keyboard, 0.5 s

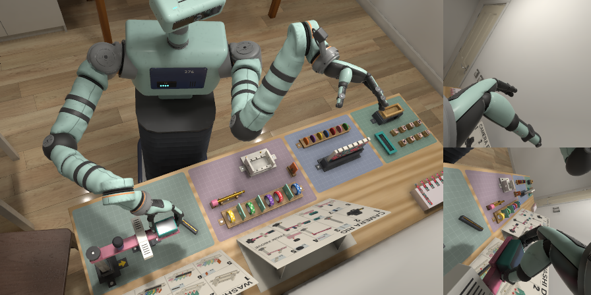R -31 942 261, 18 87 -46, 92 3 40, 53, tips 10 6 104, 16 71 105, 2 72 105. L 371 513 416, 7 12 -99, -100 3 -7, 81, tips 13 10 103, 18 -89 104, 3 -89 105. Base. Camera 1172, 12 87 49, 99 -14 0

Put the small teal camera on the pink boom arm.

R> d2 s3 k2 e1 j1 x15 thumb 1 0 0
